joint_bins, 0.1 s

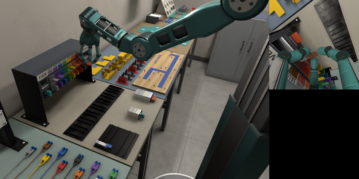R joints 33 46 63 -30 -79 -128, 545 -366 204, 8 -2 -100, -7 100 -3, 22, tips 0 -19 153, 16 9 152, -17 10 153. Torso joints 811. Base. Camera 395 551 684, -8 -81 -58, -100 4 7

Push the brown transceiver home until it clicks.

127 119 145 124 125 134 37 128 128 128 128 128 128 128 128 128 128 128 128 128
